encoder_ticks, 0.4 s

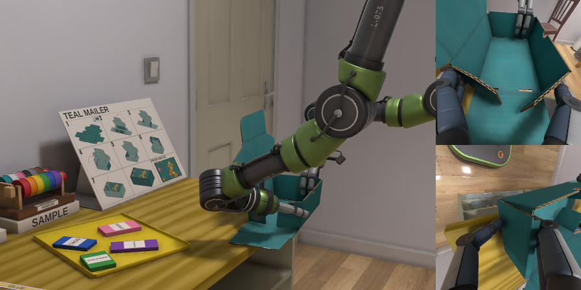R joints -4 -2 88 -8 -81 -98, 443 -137 36, -7 52 -85, -21 82 53, 9, tips 0 -14 144, 12 12 145, -12 12 146. L joints 10 9 52 51 -112 -28, 430 73 46, 20 -89 -42, -98 -21 -1, 126, tips 0 84 140, 12 -80 143, -12 -76 145. Torso joints 801. Base. Camera -248 1217 478, 59 -78 -20, -80 -60 1
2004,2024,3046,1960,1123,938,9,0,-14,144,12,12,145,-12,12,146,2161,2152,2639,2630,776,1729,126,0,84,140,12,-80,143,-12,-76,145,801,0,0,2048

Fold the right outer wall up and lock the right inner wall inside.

2004,2023,3046,1962,1123,938,12,0,-16,145,12,14,145,-12,14,146,2159,2155,2631,2628,779,1725,123,0,72,145,12,-68,148,-12,-68,148,801,0,0,2048
